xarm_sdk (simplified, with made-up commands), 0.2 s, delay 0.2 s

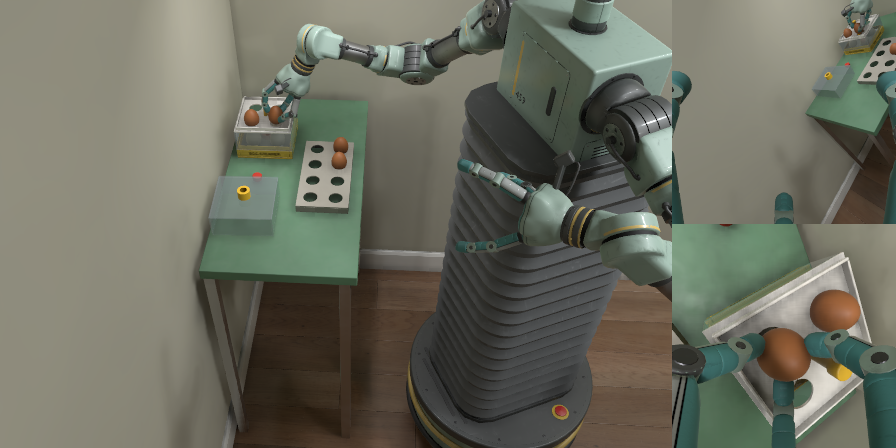R 488 -566 132, 44 -15 -88, 16 -96 24, 35, tips 0 -25 146, 22 13 146, -22 12 146. L 366 248 483, 51 -83 -21, -86 -48 -17, 142, tips 0 82 147, 71 -41 147, -71 -41 147. Base. Camera 836 913 1217, -23 -67 -71, -94 34 -1
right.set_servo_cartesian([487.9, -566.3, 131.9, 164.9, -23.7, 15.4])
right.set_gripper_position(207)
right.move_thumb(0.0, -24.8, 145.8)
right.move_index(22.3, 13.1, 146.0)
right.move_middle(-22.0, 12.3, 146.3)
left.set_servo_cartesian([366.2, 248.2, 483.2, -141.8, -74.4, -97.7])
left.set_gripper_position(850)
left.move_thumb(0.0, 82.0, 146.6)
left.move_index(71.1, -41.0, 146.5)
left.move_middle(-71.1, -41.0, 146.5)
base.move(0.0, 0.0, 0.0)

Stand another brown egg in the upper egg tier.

right.set_servo_cartesian([488.4, -565.9, 121.3, 165.0, -23.4, 15.4])
right.set_gripper_position(115)
right.move_thumb(0.0, -20.0, 144.4)
right.move_index(16.5, 9.6, 143.9)
right.move_middle(-15.6, 9.1, 144.2)
left.set_servo_cartesian([366.3, 248.2, 483.2, -141.5, -74.4, -98.0])
base.move(-0.1, -0.1, 0.0)
